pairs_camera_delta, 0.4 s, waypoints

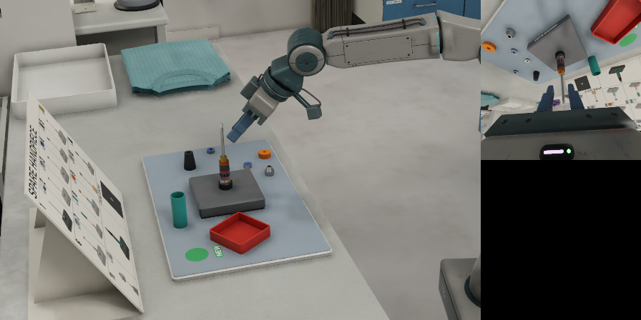R -8 -57 1582, -58 63 52, -27 45 -85, 28. Base. Camera 852, -5 -88 -47

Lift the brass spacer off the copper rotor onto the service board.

position x=-25 y=-2 z=+2 rotation rx=+0.2 ry=-0.1 rz=-0.4 | base forward=+0 left=+0 turn_left=+0.0
